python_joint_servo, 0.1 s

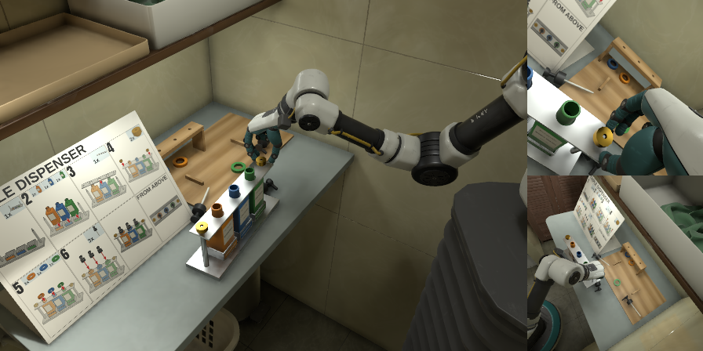R joints 15 23 104 9 -84 23, 501 -377 143, 0 0 -100, 94 -35 0, 27, tips 15 25 125, 23 67 125, 6 68 125, -10 40 66, -21 39 60. Torso joints 450. Base. Camera 431 511 808, 6 -77 -63, -100 -8 0
arm.servo_j([0.268, 0.393, 1.818, 0.161, -1.474, 0.404])
arm.gripper.move(0.027)
arm.move_thumb(0.015, 0.025, 0.125)
arm.move_index(0.023, 0.067, 0.125)
arm.move_middle(0.006, 0.068, 0.125)
arm.move_ring(-0.010, 0.040, 0.066)
arm.move_little(-0.021, 0.039, 0.060)
torso.move(0.450)
base.move(0.000, 0.000, 0.000)

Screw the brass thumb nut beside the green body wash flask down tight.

arm.servo_j([0.278, 0.361, 1.810, 0.130, -1.478, 0.392])
arm.gripper.move(0.028)
arm.move_thumb(0.016, 0.026, 0.124)
arm.move_index(0.023, 0.068, 0.125)
arm.move_ring(-0.010, 0.040, 0.065)
